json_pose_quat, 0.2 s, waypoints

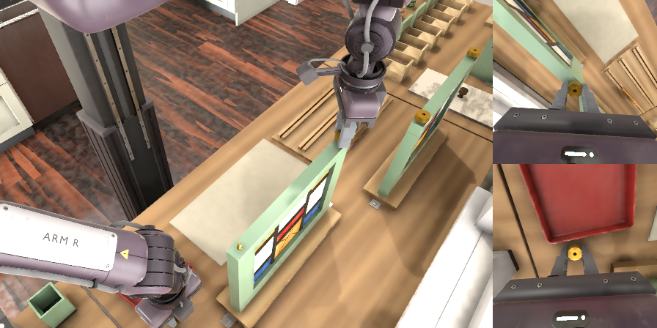R 366 -238 19, 0 0 -100, 0 100 0, 24. L 446 145 280, 0 0 -100, -66 75 0, 24. Base. Camera 615 -325 766, -41 48 -77, 76 65 0
{"right": {"position": [0.366, -0.238, 0.019], "rotation": [0.001, -0.001, 1.000, -0.001], "gripper": 0.024}, "left": {"position": [0.446, 0.145, 0.280], "rotation": [0.001, -0.356, 0.935, 0.001], "gripper": 0.024}, "base": [0.000, 0.000, 0.000]}

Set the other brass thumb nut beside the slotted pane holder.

{"right": {"position": [0.366, -0.238, 0.016], "gripper": 0.000}, "left": {"rotation": [0.001, -0.162, 0.987, 0.001], "gripper": 0.000}}
